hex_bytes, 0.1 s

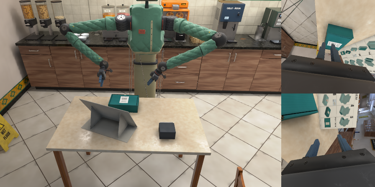R -362 928 1632, -6 50 -87, -3 -87 -50, 60. L 79 919 1624, -57 82 2, -7 -2 -100, 18. Base. Camera 1136, 0 54 84, 100 -1 0

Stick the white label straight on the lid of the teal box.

80A8027FD8008008007428067FB7FA800800800D5E800800800
